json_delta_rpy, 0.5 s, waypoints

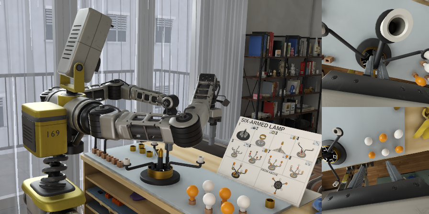R 390 -350 267, 0 0 -100, 3 -100 0, 60. L 472 -53 144, 0 0 -100, 3 -100 0, 11. Base. Camera -500 -1215 613, 61 77 -18, 79 -62 3

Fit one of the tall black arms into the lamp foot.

{"right": {"position": {"x": 0.1, "y": -0.1, "z": -0.1}}, "left": {"position": {"x": -0.4, "y": -0.2, "z": -34.4}, "rotation": {"roll": 0.0, "pitch": -0.1, "yaw": 0.0}, "grip": 0.00}, "base": {"forward": -0.1, "left": 0.0, "turn_left": 0.0}}
